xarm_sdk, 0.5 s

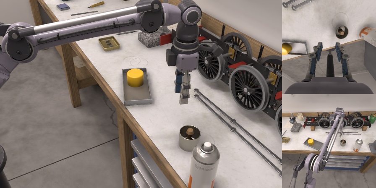R 583 -179 155, 0 1 -100, -34 -94 -1, 42. Camera 179 -702 654, 37 70 -61, 88 -47 -2
arm.set_servo_cartesian([582.8, -178.6, 154.7, -179.6, 0.2, -19.9])
arm.set_gripper_position(337)

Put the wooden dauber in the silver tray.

arm.set_servo_cartesian([582.7, -240.3, 104.8, -180.0, -0.2, -22.3])
